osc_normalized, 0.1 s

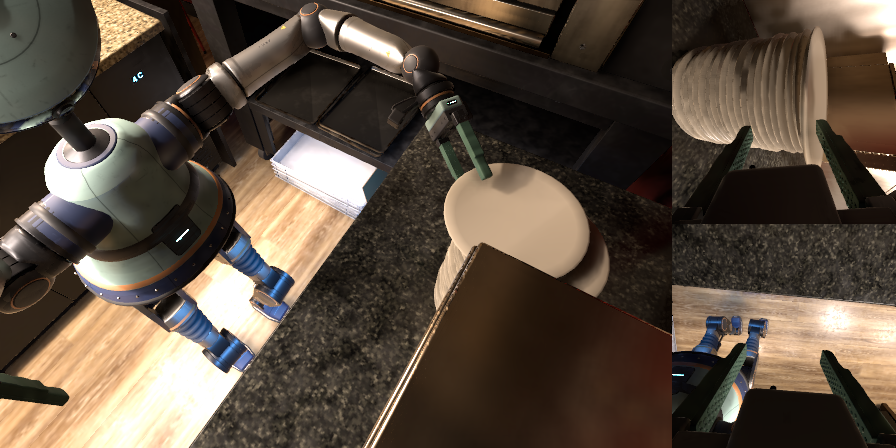R 363 -303 354, 0 0 -100, 0 -100 0, 80. L 611 324 242, 77 -54 -34, 28 -20 94, 68. Camera 659 -114 775, -32 39 -86, 83 55 -6

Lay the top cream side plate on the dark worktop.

[0.000, 0.000, 0.000, 0.000, 0.000, 0.000, -1.00, 0.017, -0.015, 0.026, -0.051, -0.078, 0.003, -0.26]
